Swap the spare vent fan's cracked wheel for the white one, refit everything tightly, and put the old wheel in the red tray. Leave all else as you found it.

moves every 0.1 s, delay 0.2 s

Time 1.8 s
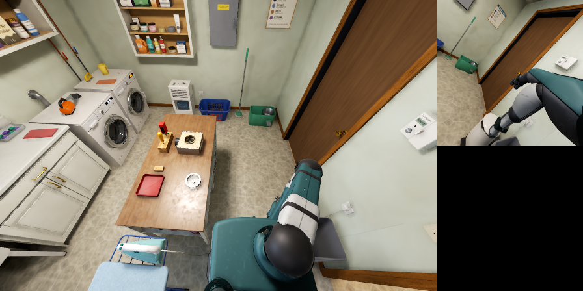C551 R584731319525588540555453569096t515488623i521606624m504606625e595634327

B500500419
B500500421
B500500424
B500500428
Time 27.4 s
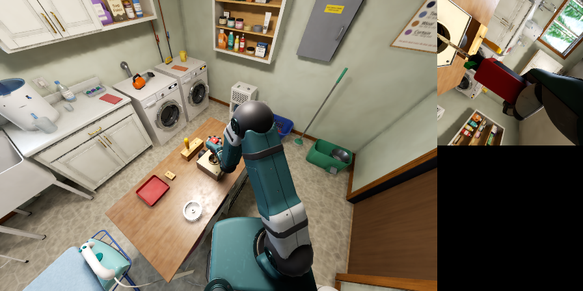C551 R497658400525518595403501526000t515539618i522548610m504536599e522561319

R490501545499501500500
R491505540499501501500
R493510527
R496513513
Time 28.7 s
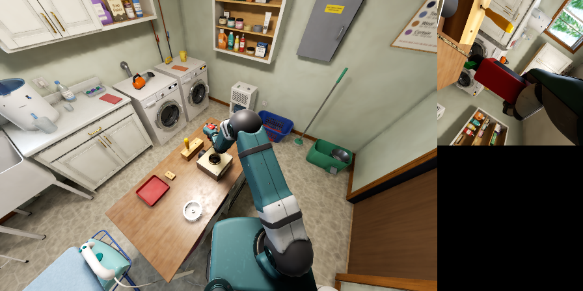C551 R492664428529518594404500529000t515539618i522548610m504536599e521574329

R503507511
R501503505
hold
hold
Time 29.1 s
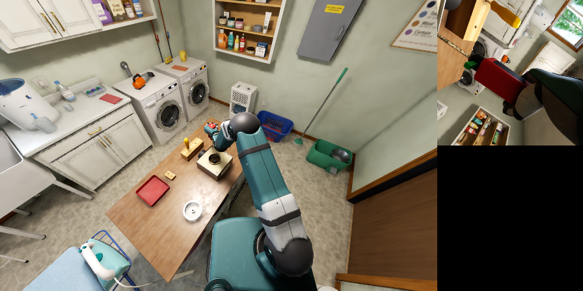C551 R493667432530519594405501530000t515539618i522548610m504536599e521578331

R500499500
hold
R501500500
R501501501500500500500
R500502501
R500502500
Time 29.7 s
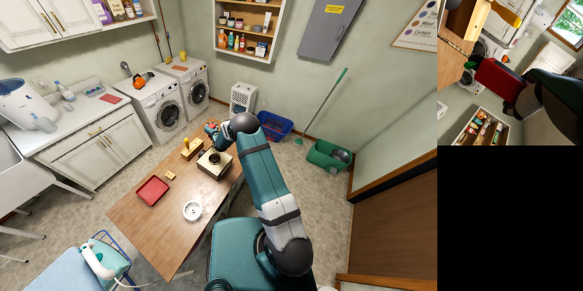C551 R493667432530519594405501531000t515539618i522548610m504536599e521578331

R500502499
R500503499
hold
hold
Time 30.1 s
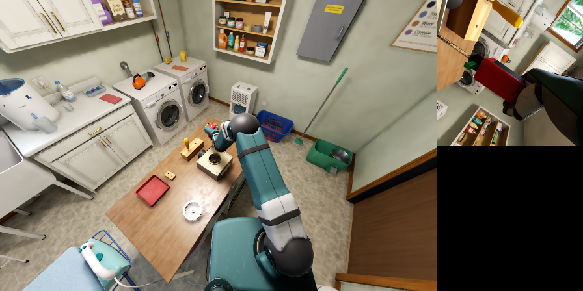C551 R493668433530518594405501531000t515539618i522548610m504536599e521579332

R500494500
R500486498
R499482493
R498485488500499501500
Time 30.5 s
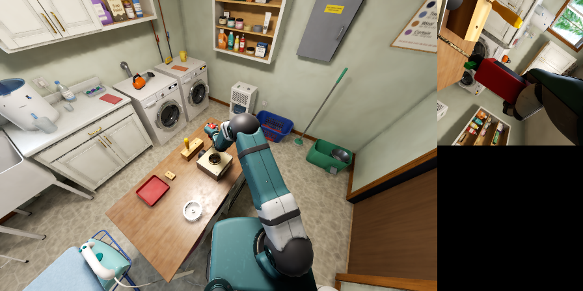C551 R493666433530519593405501531000t515539618i522548610m504536599e521576330

R497495487
R497504488499499500500
R499504493
R500500498500500500500
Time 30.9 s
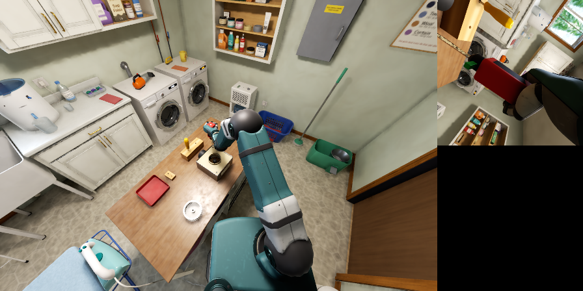C551 R492662428529519594404500529000t515539618i522548610m504536599e521573328

hold
hold
R502503506
R504507511500501500500
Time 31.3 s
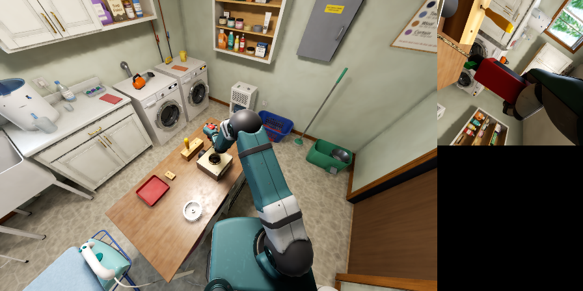C551 R492663427528519594404500529000t515539618i522548610m504536599e521573328

R504508513499501500500
R503507511499501500500
R502503506
hold
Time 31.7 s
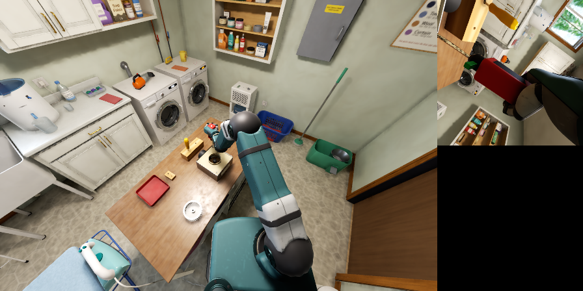C551 R493666432530519594405501530000t515539618i522548610m504536599e521577331

hold
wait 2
R499500499
R499501499
R499502500
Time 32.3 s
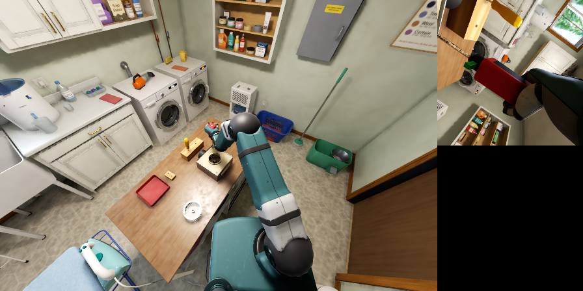C551 R494667433530519593405501531000t515539618i522548610m504536599e521578331

R499502500
R500502499
R500502499
hold
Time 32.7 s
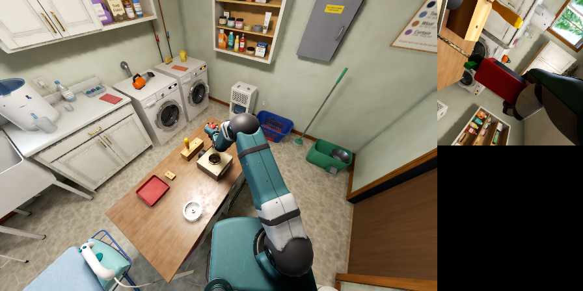C551 R493668433530519594405501531000t515539618i522548610m504536599e521579332

hold
R500502500
R500504499
R500505499
R500507500
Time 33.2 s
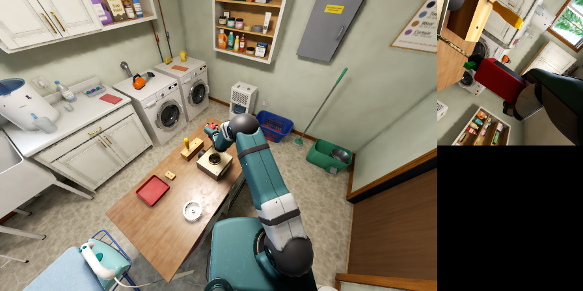C551 R493668433530519593405501531000t515539618i522548610m504536599e521579332

hold
R501508500500500500500
hold
hold
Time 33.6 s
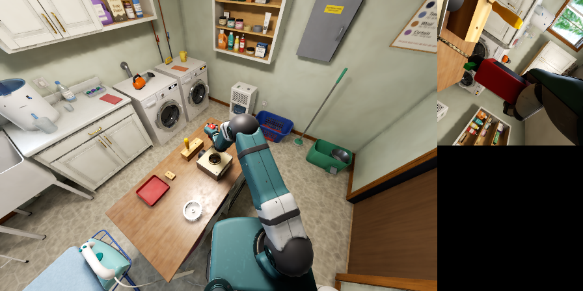C551 R493668433530519593405500531000t514539618i522548610m504536599e521579333

hold
hold
hold
R501508499
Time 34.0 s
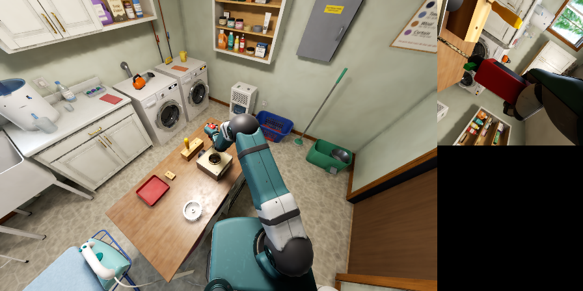C551 R493668433530520593405500531000t514539618i522548610m504536599e521579333

hold
R500508500
hold
R501508500
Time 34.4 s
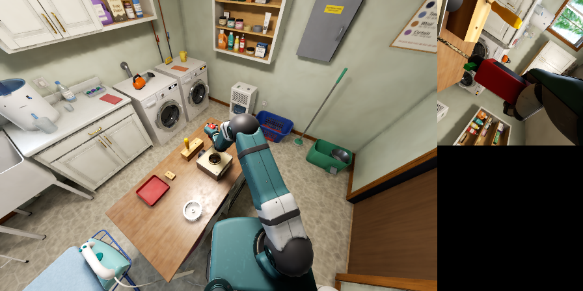C551 R493668433530520593405500531000t514539618i522548610m504536599e520579332

hold
hold
hold
R501507500
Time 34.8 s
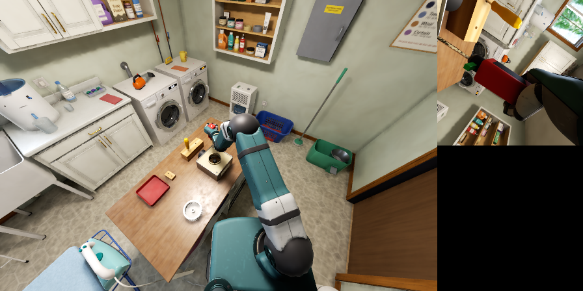C551 R493668433530520593405500531000t514539618i522548610m504536599e521579332

R501506500
hold
hold
hold
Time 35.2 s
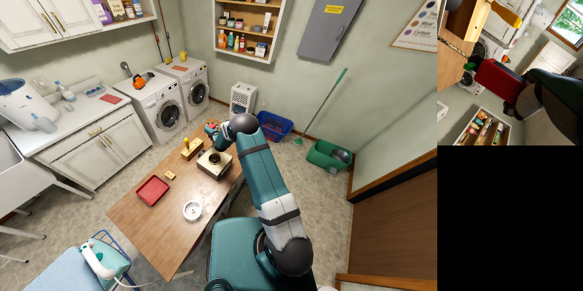C551 R493668433530520593405500531000t514539618i522548610m504536599e521579332

hold
hold
hold
hold
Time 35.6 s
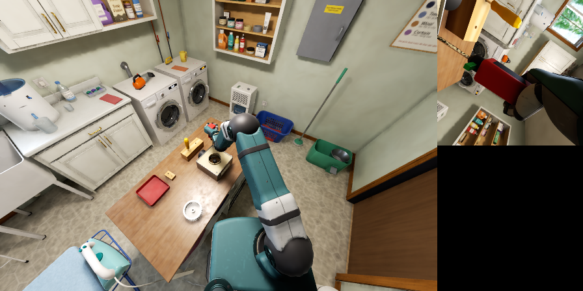C551 R493667433530520593405500531000t514539618i522548610m504536599e521579332

hold
hold
hold
hold
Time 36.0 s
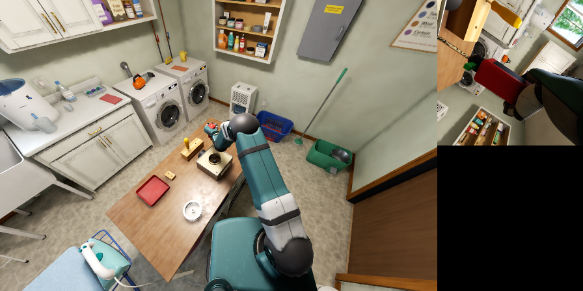C551 R493668433530519593405500531000t514539618i522548610m504536599e521579332

hold
hold
hold
hold
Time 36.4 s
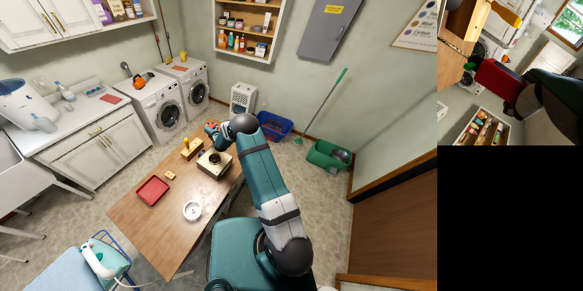C551 R493668433530519593405500531000t514539618i522548610m504536599e521579332

hold
R500504499
R500502499
R501499500
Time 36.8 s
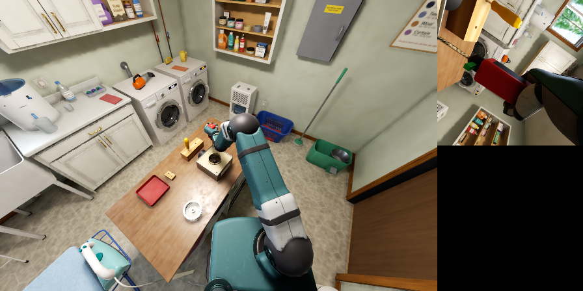C551 R493668433530520593405500531000t514539618i522548610m504536599e521579332

R501497500
R500494500
R500491500
R500488499
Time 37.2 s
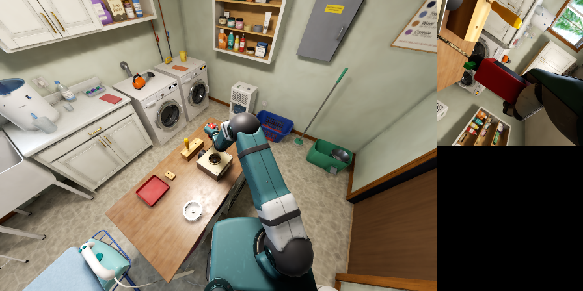C551 R493667432530519593405501531000t515538618i522548610m504536599e521578331

R501486500
R501490500
hold
hold
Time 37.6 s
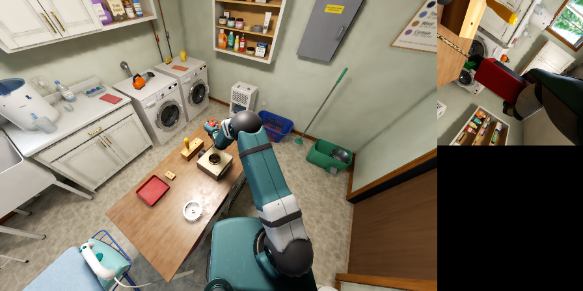C551 R493662433530519594405500531000t515538618i522548610m504536599e522574330

hold
R490501503500499500500
R479503508500497500500
R468506513499496500500
R461508516499495501500
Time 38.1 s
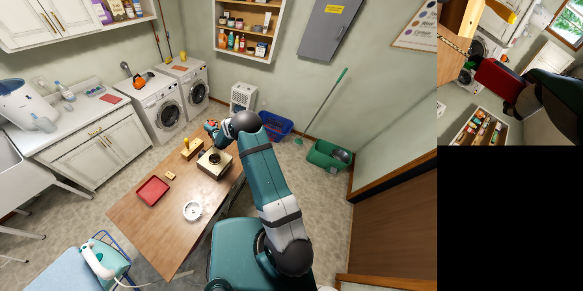C551 R490662434529518594404500529000t515538618i522548610m504536599e520577330

R457507516500495501500
R456507516500495500500
R457507515499495500500
R460507513499496500500
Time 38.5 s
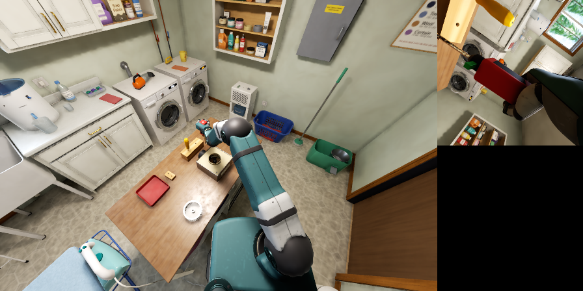C551 R474666441523518596403500523000t515538618i522548610m504536599e513587332

R468505509500496500500
R477503506
R487500502
hold
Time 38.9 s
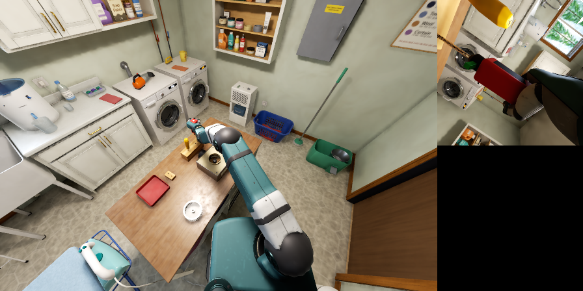C551 R459669447518518597402501518000t515538618i522548610m504536599e509597333

hold
R499499499499500501500
hold
hold
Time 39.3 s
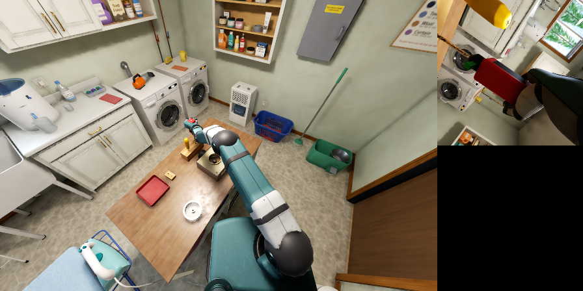C551 R457669447517518597401500517000t515538618i522548610m504536599e508598333

R502503500
R503506500
R502504499500500500500
R501501499
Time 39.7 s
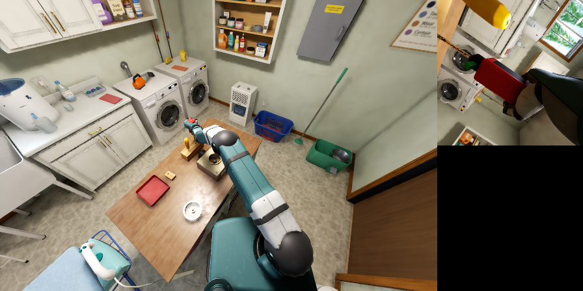C551 R457670448517519597401500517000t515538618i522548610m504536599e508599333

hold
hold
R500503500
R500506499
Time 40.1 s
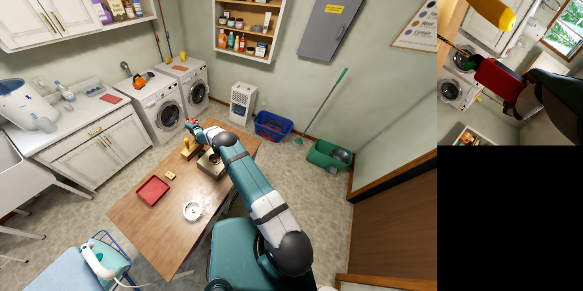C551 R457671447517518597401500517000t515538618i522548610m504536599e508599333

R500507499
R500506499
R500506499
R500505499
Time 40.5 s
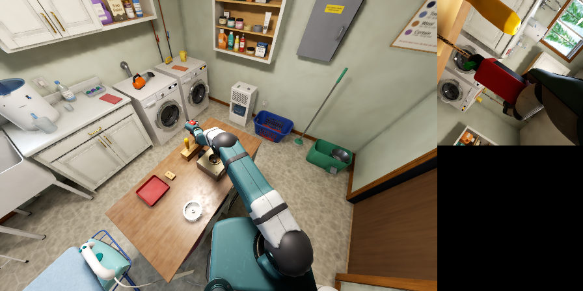C551 R457674447517518597401500517000t515538618i522548610m504536599e508602334

R500503500
hold
hold
hold
